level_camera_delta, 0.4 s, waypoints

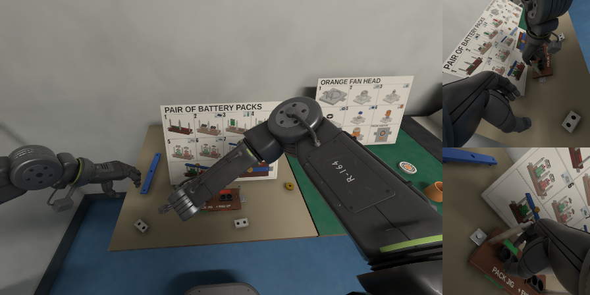R -74 562 283, 15 99 2, -6 -1 100, 19, tips 12 18 104, 13 61 105, 5 37 61, -8 35 53, -18 33 47. L -266 441 245, 0 100 -1, -77 0 -63, 41, tips 13 -13 104, 18 -66 105, 3 -66 105, -10 -66 102, -23 -68 92. Base. Camera 600, 0 74 68, 100 0 0

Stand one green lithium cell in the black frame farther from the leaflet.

R547386512500493502495t500502500i500498500m500499501r500499502l501499502 L500500500500500500501t500500500i500500500m500500500r500500500l499500500 B500500500
